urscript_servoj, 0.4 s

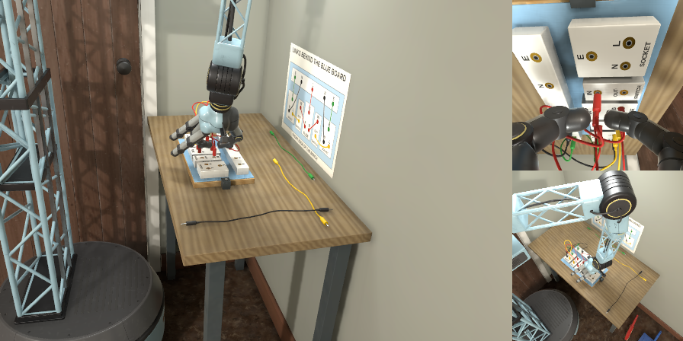R joints 35 77 2 111 -111 -22 -104, 463 -134 84, 1 46 -89, -100 1 0, 15, tips 0 -20 158, 30 121 160, 0 18 160, -30 122 160. Torso joints 903. Camera 265 -1342 616, 24 86 -44, 97 -23 8
servoj([0.6140, 1.3438, 0.0364, 1.9298, -1.9376, -0.3817, -1.8149])
rq_move(231)
set_thumb([0.000, -0.020, 0.158])
set_index([0.030, 0.121, 0.160])
set_middle([0.000, 0.018, 0.160])
set_ring([-0.030, 0.122, 0.160])
set_torso([0.903])

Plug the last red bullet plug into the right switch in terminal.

servoj([0.6212, 1.3425, 0.0448, 1.9350, -1.9278, -0.3652, -1.8297])
rq_move(247)
set_thumb([0.000, -0.015, 0.158])
set_index([0.030, 0.125, 0.156])
set_middle([0.000, 0.013, 0.160])
set_ring([-0.030, 0.124, 0.157])
